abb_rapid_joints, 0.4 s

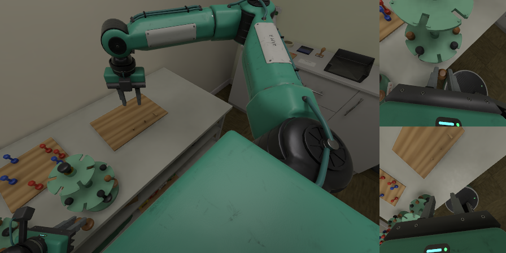R joints 106 50 -100 113 99 -82 96, 545 -207 307, 7 8 -99, -55 -83 -11, 39. L joints 85 57 -119 141 -146 47 -127, 401 133 131, 36 -45 -82, -78 -62 0, 22. Torso joints 691. Base. Camera 108 -54 677, 44 -45 -78, -71 -70 0
T_ROB_R: MoveAbsJ [106.3,49.6,-100.3,112.6,99.0,-81.8,95.9], vmax, fine, tool0;
T_ROB_R: g_MoveTo 38.8;
T_ROB_L: MoveAbsJ [85.4,57.0,-118.5,141.3,-146.5,47.4,-127.2], vmax, fine, tool0;
T_ROB_L: g_MoveTo 22.3;
Set_torso [691.2];
Set_base [0.0,0.0,0.0];

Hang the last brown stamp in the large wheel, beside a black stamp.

T_ROB_R: MoveAbsJ [106.3,49.6,-100.3,112.7,98.9,-81.8,96.0], vmax, fine, tool0;
T_ROB_L: MoveAbsJ [85.1,55.1,-118.0,139.6,-146.1,47.1,-127.0], vmax, fine, tool0;
T_ROB_L: g_MoveTo 17.5;
Set_base [-0.1,-0.1,0.0];
